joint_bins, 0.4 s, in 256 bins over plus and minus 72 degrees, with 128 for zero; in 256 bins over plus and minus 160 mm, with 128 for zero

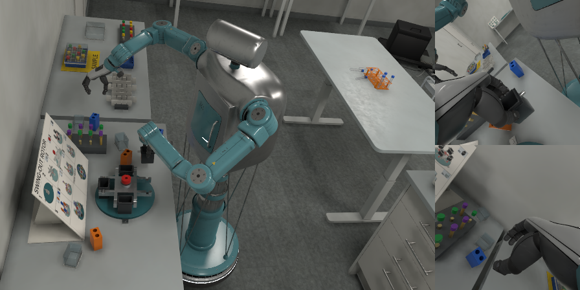R joints 41 80 -44 118 48 -69 63, 449 -424 202, 0 0 -100, 93 -36 0, 50, tips 15 14 125, 21 79 126, 4 79 125. L joints 57 14 -74 97 77 -67 -36, 334 -72 115, 0 -2 -100, 32 95 -2, 32, tips 16 -24 124, 22 -71 125, 4 -71 125. Torso joints 405. Base. Camera 894 1137 1329, -46 -61 -64, -87 47 18

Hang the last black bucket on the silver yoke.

128 128 128 128 128 128 128 132 128 128 128 128 128 128 128 128 128 121 149 138 160 94 128 190 44 128 129 129 128 126 129 129 127 129 128 128 128 128
